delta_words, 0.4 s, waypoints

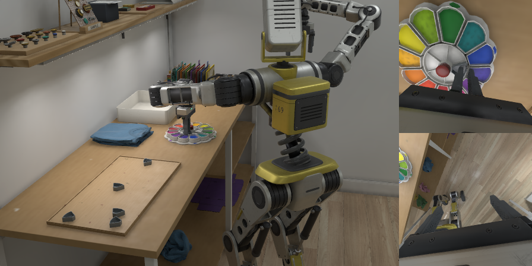R 425 434 2085, 0 100 0, 88 0 47, 110. L -73 768 2019, 0 100 1, -33 1 -94, 12. Base. Camera 1588, -1 36 93, 100 2 0

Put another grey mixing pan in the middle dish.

R left 1 L left 10 up 30 near 32 tipnear 1 B501500500
